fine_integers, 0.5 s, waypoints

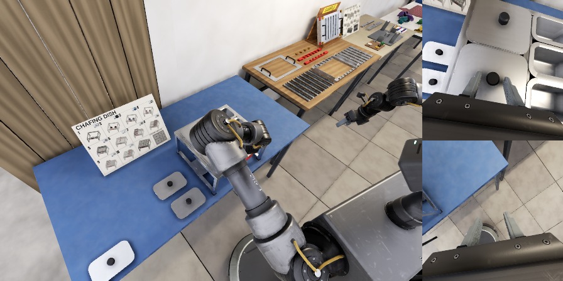R 437 -440 302, 30 -5 -95, -17 -98 0, 48. L 572 181 219, 56 15 -82, 26 -97 0, 48. Base. Camera 119 509 987, 54 -31 -78, -42 -90 7
43653,-44001,30223,30679,-2676,4783,4784,57235,18117,21920,-29002,-3809,-9161,4788,0,0,0

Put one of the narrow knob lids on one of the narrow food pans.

43642,-43980,30251,30676,-2673,4786,4784,57090,18274,24223,-28995,-3797,-9137,6002,1,0,-1
